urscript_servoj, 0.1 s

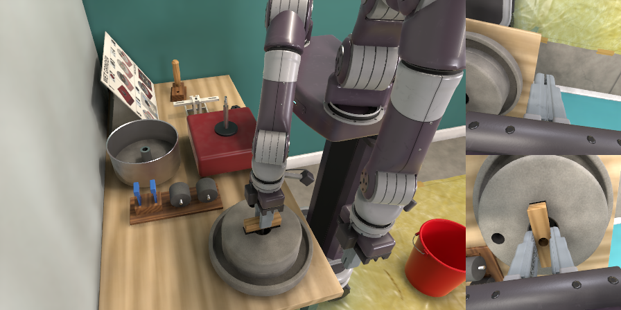R joints -64 60 22 58 0 40 63, 281 264 869, 0 1 -100, -1 100 1, 21. L joints 68 18 42 112 1 8 -68, 164 443 922, 0 0 -100, 0 100 0, 1. Torso joints 784. Base. Camera 478 709 1499, -20 -72 -66, -97 26 0
servoj([-1.1158, 1.0452, 0.3875, 1.0058, -0.0005, 0.6939, 1.1064]) # right
rq_move(197) # right
servoj([1.1832, 0.3167, 0.7339, 1.9608, 0.0124, 0.1336, -1.1932]) # left
rq_move(251) # left
set_torso([0.784])
set_base([0.000, 0.000, 0.0000])

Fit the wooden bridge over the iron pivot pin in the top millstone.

servoj([-1.1157, 1.0597, 0.3879, 0.9977, -0.0005, 0.6864, 1.1063]) # right
rq_move(255) # right
rq_move(239) # left
